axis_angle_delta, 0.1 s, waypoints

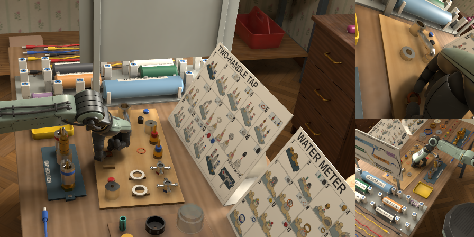R 569 204 14, 0 0 -100, 50 87 0, 10, tips 22 35 129, 24 74 132, 8 53 89, -13 48 79. Base. Camera 620 -978 929, 10 83 -55, 99 -6 9

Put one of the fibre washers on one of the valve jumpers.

position: 0.0 0.0 -0.1; rotation: -0.02 0.00 -1.00 0.6; gripper: 0.7; thumb: 0.1 0.2 -0.1; index: 0.0 -0.3 -0.2; middle: 0.0 0.0 -0.4; ring: 0.0 0.0 -0.4
base: -0.1 0.0 0.0
